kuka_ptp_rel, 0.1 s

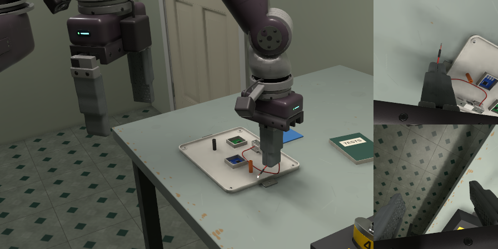R joints -33 23 30 86 0 41 33, 413 36 265, 0 0 -100, 0 100 0, 94. L joints 12 60 29 57 0 35 57, 528 291 75, -1 0 -100, -93 36 1, 0. Torso joints 813. Camera 739 -406 486, -43 80 -42, 90 43 -9

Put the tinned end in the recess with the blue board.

L: PTP_REL {A1 -1.19, A2 -2.46, A3 3.02, A4 3.44, A5 -0.45, A6 -4.00, A7 0.15}
